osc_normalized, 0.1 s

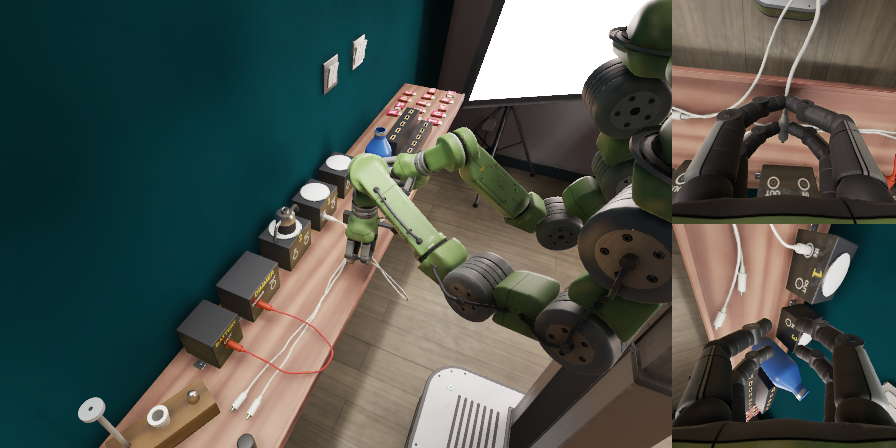R 505 -193 148, 67 -20 -71, 74 22 63, 25, tips 18 -21 147, 18 20 147, -18 21 147, -18 -21 147. L 483 -3 54, -1 1 -100, -7 100 1, 0, tips 19 6 143, 18 -4 142, -18 -11 145, -18 12 145. Base. Camera 276 621 766, 30 -67 -68, -91 -42 2

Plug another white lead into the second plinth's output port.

[0.000, 0.000, 0.000, 0.000, 0.000, 0.000, 0.60, 0.000, 0.000, 0.000, 0.000, 0.000, 0.000, 0.000, 0.000, 0.000, 0.000, 0.000, 0.000, 0.093, -0.011, -0.013, 0.006, -0.001, -0.008, 1.00, 0.000, 0.000, 0.000, 0.000, 0.000, 0.000, 0.000, 0.000, 0.000, 0.000, 0.000, 0.000, 0.000, 0.000, 0.000]
